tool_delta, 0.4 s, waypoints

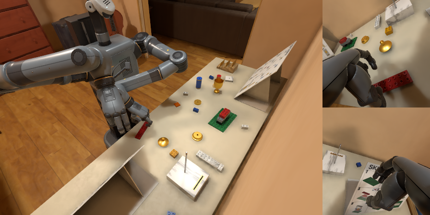R -162 446 384, 1 100 -1, 35 -1 -94, 44, tips 17 17 123, 26 77 124, 6 77 125, -13 40 66. L -145 702 585, 0 100 1, -97 0 23, 27, tips 17 -17 107, 27 -76 109, 6 -44 75, -13 -40 66. Base. Camera 1512, -4 70 71, 100 6 0

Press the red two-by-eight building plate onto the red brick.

R500500500t500500500i500500500m500500500r500501499 L502502512500500501501t500501500i500500500m500499500 B500500500
